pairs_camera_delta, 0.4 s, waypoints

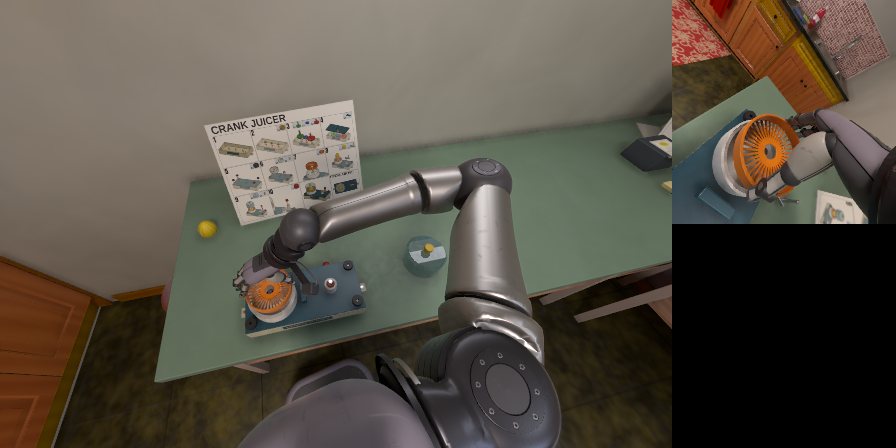R -148 136 519, 0 57 82, -98 17 -12, 81, tips 13 -15 101, 18 93 103, 3 92 104, -10 87 103. Base. Head -22 55. Camera 637, 0 -57 -82

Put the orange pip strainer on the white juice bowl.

position x=-1 y=+1 z=+0 rotation rx=-0.1 ry=+0.0 rz=+0.4 thumb thumb_x=-2 thumb_y=+9 thumb_z=+2 index index_x=-1 index_y=-12 index_z=+4 middle middle_x=+0 middle_y=-5 middle_z=+1 ring ring_x=+0 ring_y=-3 ring_z=+1 | base forward=+0 left=+0 turn_left=+0.0 | head pan=+0.1 tilt=-0.1
